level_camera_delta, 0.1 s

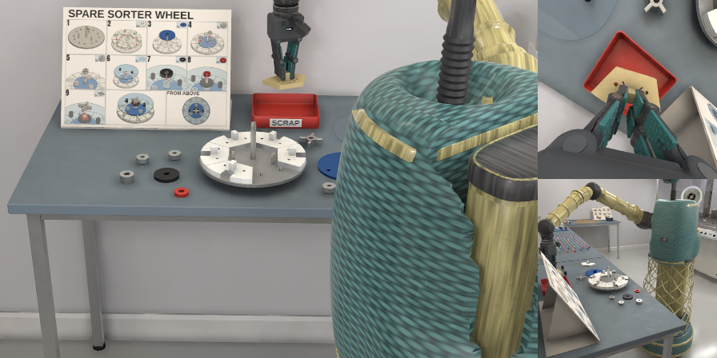R 55 834 2133, 1 100 -1, -93 0 -36, 11. Base. Camera 958, 1 47 88, 100 -2 0

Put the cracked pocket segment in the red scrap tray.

R500550503501536500489 B500500500
